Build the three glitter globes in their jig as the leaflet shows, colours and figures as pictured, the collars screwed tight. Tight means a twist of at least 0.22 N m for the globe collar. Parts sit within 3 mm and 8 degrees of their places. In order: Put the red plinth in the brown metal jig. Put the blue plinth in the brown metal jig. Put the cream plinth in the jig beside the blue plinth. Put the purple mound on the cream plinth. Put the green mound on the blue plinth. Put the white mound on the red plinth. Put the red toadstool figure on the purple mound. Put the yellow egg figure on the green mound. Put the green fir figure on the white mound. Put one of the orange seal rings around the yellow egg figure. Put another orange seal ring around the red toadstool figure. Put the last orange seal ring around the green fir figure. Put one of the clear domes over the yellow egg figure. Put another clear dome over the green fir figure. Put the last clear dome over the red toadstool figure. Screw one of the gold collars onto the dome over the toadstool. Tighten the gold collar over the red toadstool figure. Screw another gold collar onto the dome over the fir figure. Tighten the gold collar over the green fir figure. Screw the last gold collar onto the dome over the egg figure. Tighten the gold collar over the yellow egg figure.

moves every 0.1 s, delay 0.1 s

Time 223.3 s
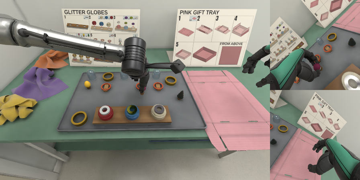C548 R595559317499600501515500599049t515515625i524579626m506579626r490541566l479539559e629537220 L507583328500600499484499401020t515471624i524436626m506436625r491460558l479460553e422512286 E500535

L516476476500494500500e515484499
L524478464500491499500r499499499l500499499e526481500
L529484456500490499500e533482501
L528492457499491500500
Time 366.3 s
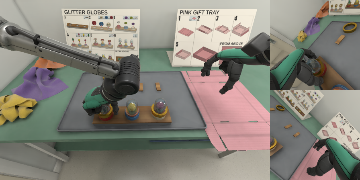C548 R565563316499600500482500598069t515505624i524589625m506589626r490540566l478540559e628529231 L472588304500600500597500475070t515496625i523411625m506411625r490460566l479460559e422506284 E500535

hold
L500500500
Lt500496500i500505500m500506500
Lt500490500i500511500m500511500
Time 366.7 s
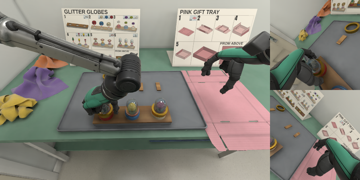C548 R565563316499600500482499598069t515505624i524589625m506589626r490540566l478540559e628529231 L473588304500600500597500476070t515496625i523411625m506411625r490460566l479460559e423505284 E500535

Lt500489500i500512500m500512500
Lt500490500i500512500m500512500
Lt500501500i501500500m500501500
Lt500495499i500502499m500502499r500500499l500500499
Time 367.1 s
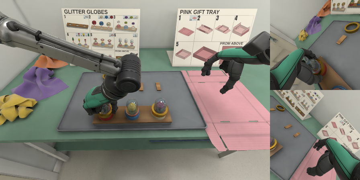C548 R565563316499600500482499598069t515505624i524589625m506589626r490540566l478540559e628529231 L472588304500600499597500476052t515488625i524421626m506421626r490460566l479460559e423505284 E500535

Lt500487498i499504499m500505498r500500497l500500497
Lt501482498i499508499m500508498
L500500500500508500500t501484498r500500497
L500499500500523500500t501483498i499511499m500511498r500500497l501499498
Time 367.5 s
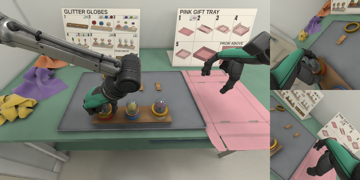C548 R565563316499600500482499598069t515505624i524589625m506589626r490540566l478540559e628529231 L473588304500600499597500476051t515486624i524421625m506421625r490460563l479460557e423505284 E500535

L500499499500539500500l501499498
L500500499500550500500r500500497l501499498e472492484
L500500499500556500500i499510499r500499497l500500498
L500500499500558500500e454497471
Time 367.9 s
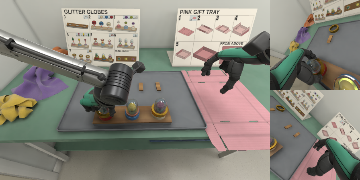C548 R565563316499600500482499598069t515505624i524589625m506589626r490540566l478540559e628529231 L472588304499600499576500434050t516486624i524422625m506421625r490460560l479459555e416503280 E500535

L500500499500559499500r500499497l500500498
L501500499500559499500e442521459
L501500499500557499500
L500500498501554499500r500499499l500499499
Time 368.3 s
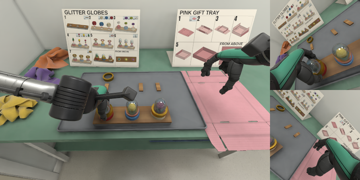C548 R565563316499600500482499598069t515505624i524589625m506589626r490540566l478540559e628530231 L472589305499600499504499400050t516487624i524422625m506421625r490459557l479459552e396506267 E500535

L500500498500550499500
L500500499500545499500e482509475
L500501499500540499500t500482498r499499499
L500500500500537499500e492512493
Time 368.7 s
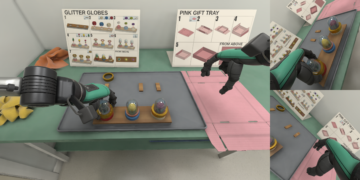C548 R565563316499600500482499598069t515505624i524589625m506589626r490540566l478540559e628530231 L473589304499600500438499422050t516487624i524422625m506421625r490458556l478458551e383513254 E500535

L499500500500537499500e495521500
Re500500500 L499501501500538500500e497526506
L499501501500541500500e501529512
L499500500500548500500
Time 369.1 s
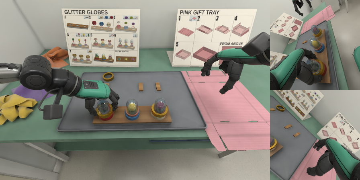C548 R565563316499600500482499598069t515505624i524589625m506589626r490540566l478540559e628529231 L472588304499600500407500463050t515487625i524422625m506422625r490458556l478458551e381520253 E500535

L499500500500554500500
L500500501500558500500
L500501501500559500500
L500501501500559500500
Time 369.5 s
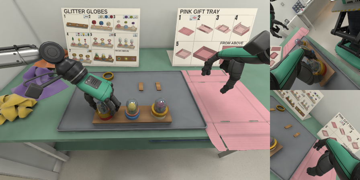C548 R565562316499600501482499598069t515505624i524589625m506589626r490540566l478540559e628529231 L472588304500600501406500533050t515487625i524422625m506422625r490458556l478458551e386526264 E500535

L500501501500559500500e540501538
L500501501500559501500
L501501500500559501500e543492530
L501501500501559502500
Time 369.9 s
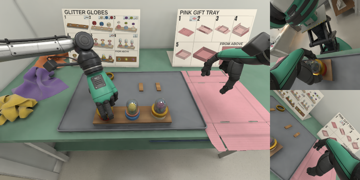C548 R565563316499600501482499598069t515505624i524589625m506589626r490540566l478540559e628529231 L473589304502600500460501592050t516487625i524422625m506422625r490458556l478458551e401528279 E500535

L501500501501557502500e538490520
L501501501501551502500
L501501501501542501500e523489509
L501501500501525501500
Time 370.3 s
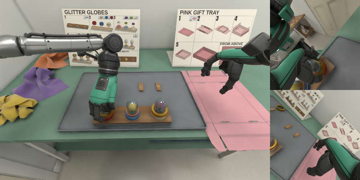C548 R565563316499600500482499598069t515505624i524589625m506589626r490540566l478540559e628529231 L473589304501600499535501594050t517487625i524422625m506422625r490458556l478458551e415525287 E500535

hold
L500501501t498482497m500509498r500499500
hold
hold
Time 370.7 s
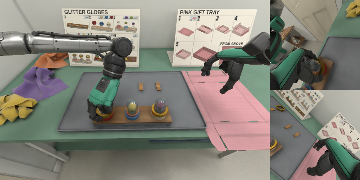C548 R565563316499600500482499598069t515505624i524589625m506589626r490540566l478540559e628529231 L473588304501600499555500584050t517487625i524422625m506422625r490457556l478458551e418523288 E500535

Lt498483497i499509499
Lt499492499i499504499m500504499
Lt500500501i500499500m500500501
Lt500501500m500499500
Lt500502500i500499500m500499500
Li500498500m500498499
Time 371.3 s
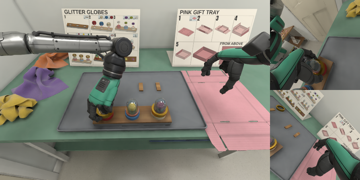C548 R565563316499600500482499598069t515505624i524589625m506589626r490540566l478540559e628529231 L473588304501600499555501584053t517488625i524420625m506420626r490457556l478458551e418523288 E500535

Lt500503500i500497500m500497500
Lt499507500i500491500m500490500r500500503l500501503
L500499500t499506500m500492500r500502506
Li500495500r500501504l501503504
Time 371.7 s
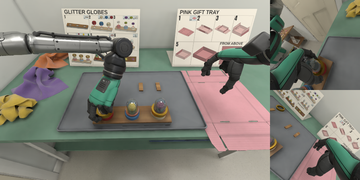C548 R565563316499600500482499598069t515505624i524589625m506589626r490540566l478540559e628529231 L473589304501600499555500584061t517492625i524416626m506416626r490457557l478459552e418523288 E500535

Lt499501500m500499500r500502505l501501504
L500500500500490500500r500501505l500500503
L500500500500475500500r500502503l500500503e490502496
L499500500500459500500r500500502
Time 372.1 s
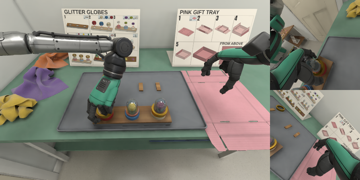C548 R565563316499600500482499598069t515505624i524589625m506589626r490540566l478540559e628529231 L473589304501600500551500586070t516496625i524411625m506411626r490459563l479460557e417523288 E500535

L499499500500449500500r500500501e473502487
L499500500500444499500l501500501
L499499500500442499500e461502476
L499499500500441499500
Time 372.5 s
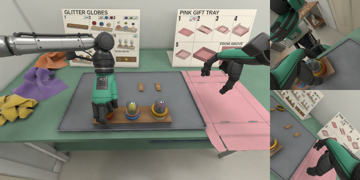C548 R565563316499600500482499598069t515505624i524589625m506589626r490540566l478540559e628529231 L473589304500600500488500599070t515496625i524411625m506411626r490460566l479461559e408524283 E500535

L499499500500442499500e460499467
L500500499500442499500
L500499499500442499500e464496460
L500499499500443499500
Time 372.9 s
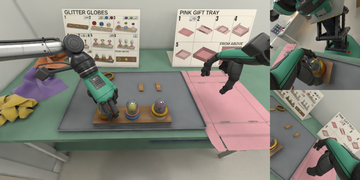C548 R565563316499600500482499598069t515505624i524589625m506589626r490540566l478540559e628529231 L472589305499600500420499559070t515496625i524411625m506411626r490460566l479461559e392524270 E500535

L500499500500446499500
L500500499501450499500e481495469
L500499499501454499500
L501498499501457499500
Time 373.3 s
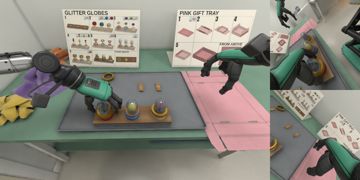C548 R565563317499600500482499598069t515505624i524589625m506589626r490540566l478540559e628529231 L472590305499600500401499488070t515496625i524411625m506411626r490460566l479461559e382523257 E500535

Re500501500 L501499499500459500500e494506490
Re500501501 L501499499500458500500e497513497
L500500500500456500500
L500499500501453500500
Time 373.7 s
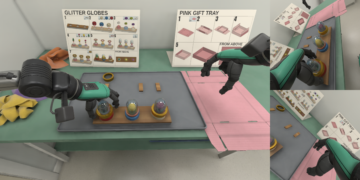C548 R565563316499600500482500598069t515505624i524589625m506589626r490540566l478540559e628529231 L472589304499600499425499434070t515496625i524411625m506411626r490460566l479461559e379524252 E500535

L501499501500450501500
L501499501500447501500e530487543
L501500500501444501500
L500500500501442501500
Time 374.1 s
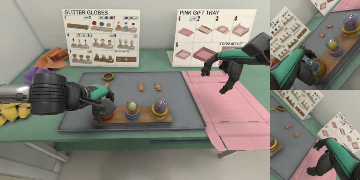C548 R565563316499600500482499598069t515505624i524589625m506589626r490540566l478540559e628529231 L472589305500600498483498401070t515496625i524411625m506411626r490460566l479461559e386523262 E500535

L500500500500441501500e554498548
L501499500499442501500e553493539
L501500499499442502500e554480530
L501498499499446502500e550465518
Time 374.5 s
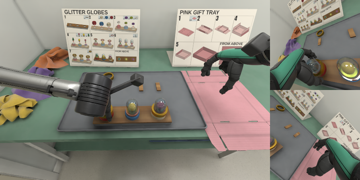C548 R565563316499600500482500598069t515505624i524589625m506589626r490540566l478540559e628529231 L473589304501600500560499420070t515496625i524411625m506411626r490460566l479461559e404520280 E500535

Re500500500 L500500498499452502500e544462509
L500498500499467501500e531471502
L500500500499484501500
L499499500
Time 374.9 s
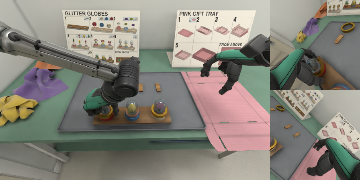C548 R565564317499600500482499598069t515505624i524589625m506589626r490540566l478540559e628529232 L473589305500600500596500473070t515496625i524411625m506411626r490460566l479461559e421508285 E500535

hold
hold
hold
Lt500501500
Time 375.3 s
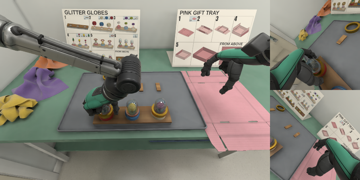C548 R565563316499600500482499598069t515505624i524589625m506589626r490540566l478540559e628529231 L473589304500600499597500477070t515496625i524411625m506411626r490460566l479461559e422507285 E500535

Lt500495500i499506500m500506500
Lt500490500i499511500m500512500
Lt500490500i500511500m500512500
Lt500490500i500512500m500512500
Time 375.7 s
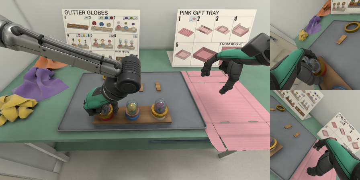C548 R565563316499600500482499598069t515505624i524589625m506589626r490540566l478540559e628529231 L473589304500600499597500476056t515489625i523419626m506419626r490460566l479461559e422507285 E500535

Lt500502500i500501500m500501500
Lt500494499i499502499m500504498r500500499l500500499
Lt500486498i499505499m500506497r500500497l500500497
Lt501481497i499508499m500509497
L500499500500510500500i499509499r500500497
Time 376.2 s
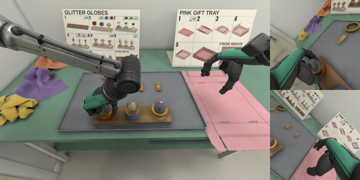C548 R565563316499600500482499598069t515505624i524589625m506589626r490540566l478540559e628529231 L472589304500600499597500476052t515487624i523421625m506421625r490460565l479461558e422507285 E500535

L500499500500525500500t501481497i499511499m500512498r500500497l501499498
L500499500500540500500l501499498e482492489
L500500499500549500500r500500497l501499498e472489483
L500500499500555499500r500500497l500500498
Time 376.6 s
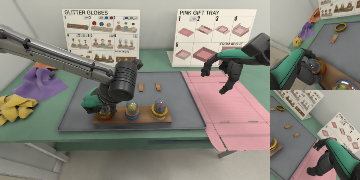C548 R565563316499600500482499598069t515505624i524589625m506589626r490540566l478540559e628529231 L472589305499600499586500448050t516486624i523421625m506421625r490460561l479460555e418506283 E500535

L500500499500556499500e455498471
L501500499501557500500r500499497l500500498
L502500499500557499500e444521461
L501500499500556499500e443538457
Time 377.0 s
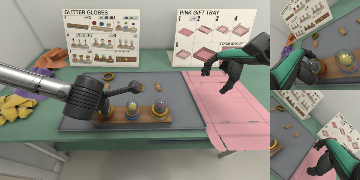C548 R565563316499600500482499598069t515505624i524589625m506589626r490540566l478540559e628529231 L472589305499600499525500403050t515486624i523421625m506422625r490460558l479460553e402504272 E500535

L499500499500555499500r500499499l500499499
L499501498500552499500
L500500499500546499500
L500500499500542499500r499498499
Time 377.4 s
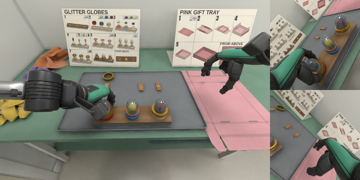C548 R565563316499600500482499598069t515505624i524589625m506589626r490540566l478540559e628529231 L473589304499600500450499413050t515486624i523421625m506422625r490459557l478459551e383516255 E500535

L499500500500540499500
L499500500500539499500e496517501
Re500499501 L499500500500539500500e499524508
L499500500500543500500e503525514
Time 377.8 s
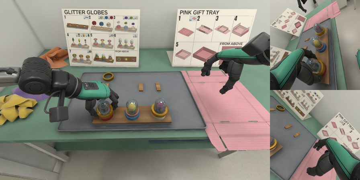C548 R565563316499600500482499598069t515505624i524589625m506589626r490540566l478540559e628529231 L472589304499600500411500454050t515487624i523421625m506422625r490457556l478459551e380520252 E500535

L500500500500548500500
L500500500500553500500
L500500500500556500500
L500500501500557500500e531503539
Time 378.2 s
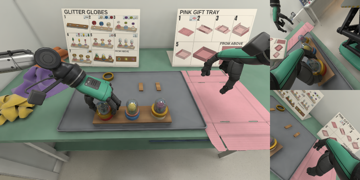C548 R565563316499600500482499598069t515505624i524589625m506589626r490540566l478540559e628529231 L472589304500600501401500517050t516487624i523421625m506422625r490457556l478459551e384527261 E500535

L500500501500557500500
L500500500500557500500e538499536
L500500500500557501500
L500500501500550501500e536493526
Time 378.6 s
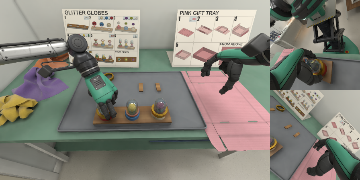C548 R565563316499600500482499598069t515505624i524589625m506589626r490540566l478540559e628529231 L473589304502600500443501582050t516487624i523422625m506422626r490457556l478459551e397529276 E500535

L500500501501539501500
L499500500501531501500
L499500501501529501500e519495510
L499500501501529501500t496481497m500509497
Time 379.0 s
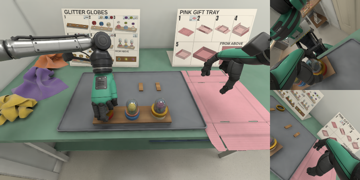C548 R565563316499600500482499598069t515505624i524589625m506589626r490540566l478540559e628529231 L473589304502600499498501600050t518487624i523421626m506423625r490457556l478459551e408527284 E500535

L499500501501529501500
L499500501501529501500
L499500501501529501500t493481497m501509498e514492505
L499500501501522501500
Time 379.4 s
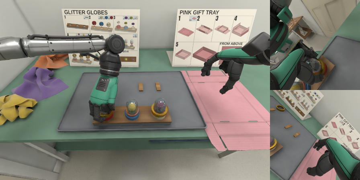C548 R565563316499600500482499598069t515505624i524589625m506589626r490540566l478540559e628529231 L473589304501600499537501593050t520486624i522421626m505423625r490457556l478459551e415526287 E500535

L499500502501512501500t490481497i501512498e506491501
L498500502
Lt488482497i502513498m502508498
hold
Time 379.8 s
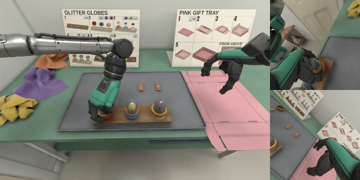C548 R565563316499600500482499598069t515505624i524589625m506589626r490540566l478540559e628529232 L473589304500600499553501585050t521486624i522420625m505423625r490457556l478459551e418524288 E500535

Lt494488498i501509499m501506499
Lt498496500i498502500m501502500
Lt501500500i498499500m500501500
Lt501501500i498498500m500500499
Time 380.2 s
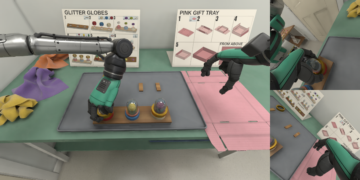C548 R565563316499600500482499598069t515505624i524589625m506589626r490540566l478540559e628529231 L473589304500600499554501584051t520487624i524420625m505422626r490457556l478459551e418523288 E500535

Lt501502500i499497500m500499500
Lt500503500i499497500m500499500
Lt499506500i500494500m500493500r500501502l500501502
Lt497510500i501490500m501486499r500502504l500501503
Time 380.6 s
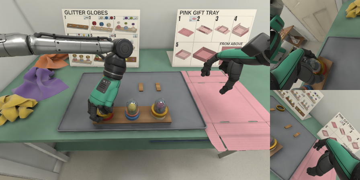C548 R565563316499600500482499598069t515505624i524589625m506589626r490540566l478540559e628529231 L473589304500600499555500584056t521489625i522417625m504420626r490457556l478459551e418523288 E500535

Lt496508500i502493500m502487499r501503505
Lt496505500m502494500r500501506l501501505
Lt497501500r500500504
Lr500500504l500500503
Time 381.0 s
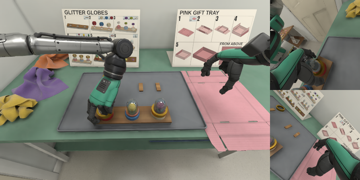C548 R565563316499600500482499598069t515505624i524589625m506589626r490540566l478540559e628529231 L473589305500600500555500584076t517498625i523408625m506407625r490460561l478460555e418523288 E500535

R501499500 L500497500t499500500m500501500l500500502
R508495500500502500500 L500488500500497500500r500500502
R516490500500505500500 L500476500500491500500e498483496
R525488500500508500500 L500465501500478500500r500500501l501500501e493476492
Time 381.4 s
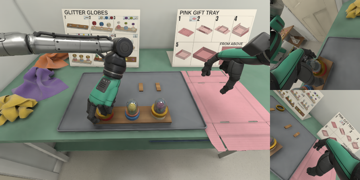C548 R566563316499600500482499598069t515505624i524589625m506589626r490540566l478540559e628530231 L473587304500600500554500584076t516498625i523408625m506408625r490460565l478460558e418523288 E500535

R528490500500510500500 L499460506500467500500e488477489
R523499500500508500500 L497464518500459500500e487486490
R514507500 L495472530500456499500e488496493
R506507501500501499500 L494485540500454499500
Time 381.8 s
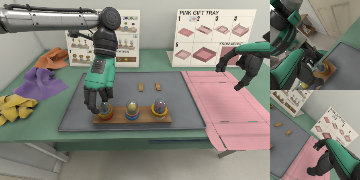C548 R576559317498600501494499600069t515505624i524589625m506589626r490540566l478540559e628533227 L472573308500600500516500599076t516498625i524408625m506408625r490460566l479460559e414514284 E500535

L493496544499454500500
L493503545499454500500
L493507545500455500500e495508499
L493509544501455500500e494505498
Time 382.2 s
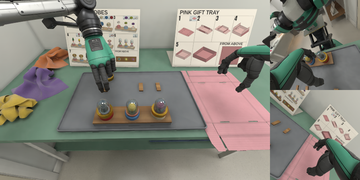C548 R577561317499600501495499600069t515505624i524589625m506589626r490540566l478540559e629534226 L470569324500600499453501588076t516498625i524408625m506408625r490460566l479460559e411517283 E500535

L493509545501455500500e494504497
L493510545501454500500e493507498
L493513545501454500500
L493518545501455501500
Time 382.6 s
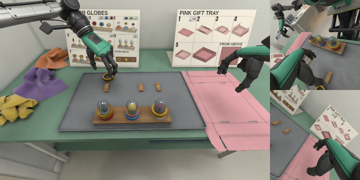C548 R577561317499600501495499600069t515505624i524589625m506589626r490540566l478540559e629534226 L467573343500600499409501542076t516498625i524408625m506408625r490460566l479460559e410520283 E500535

R500500499 L494524544501457501500
L495535538501465500500e502510503
L497541528502475500500
L498538515502486501500
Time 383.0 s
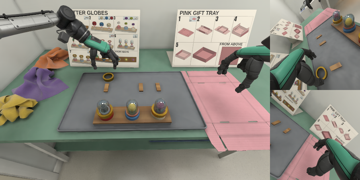C548 R577561317499600501495499600069t515505624i524589625m506589626r490540566l478540559e629534226 L464582360500600498401500485076t516498625i524408625m506408625r490460566l479460559e410524284 E500535

L500528505502494501500
L500515500501498500500
hold
hold
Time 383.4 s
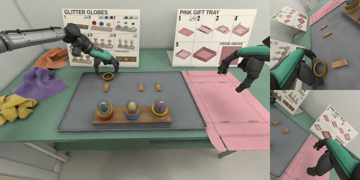C548 R577561316499600501495499600069t515505624i524589625m506589626r490540566l478540559e629534226 L464594364500600499404500472076t516498625i524408625m506408625r490460566l479460559e410528285 E500535

L501502500
L500507500501501500500
L500513500
L500514499
